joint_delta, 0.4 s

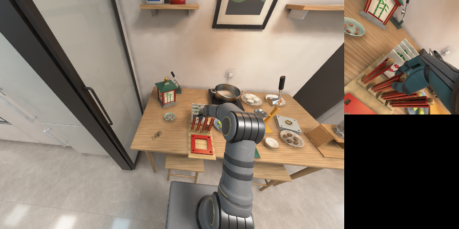R joints 4 35 5 96 -12 12 10, 600 16 163, 0 0 -100, 100 0 0, 13, tips 13 25 104, 20 50 105, 6 51 105. Torso joints 565. Base. Head 6 46. Camera 20 167 788, 69 7 -72, 10 -100 0

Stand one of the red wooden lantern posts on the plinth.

R511471514495506534491487t502513496i499491497m499493497 B500500500
